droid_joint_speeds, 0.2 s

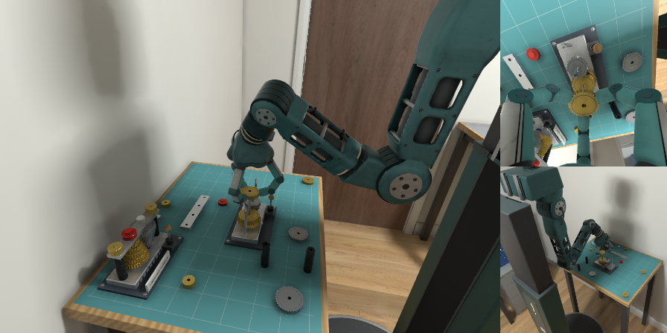R joints -5 -2 126 -31 -96 -138, 386 -31 102, 0 0 -100, -67 74 0, 37, tips 0 -27 136, 24 14 136, -23 13 136. Torso joints 723. Base. Camera 287 497 461, 16 -87 -47, -98 -20 3

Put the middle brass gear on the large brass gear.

[0.01, -0.04, -0.08, 0.01, 0.11, 0.05, 0.85, 0.000, 0.000, 0.000, 0.000, 0.000, 0.000, 0.000, 0.000, 0.000, 0.000, 0.000, 0.000, 0.00]
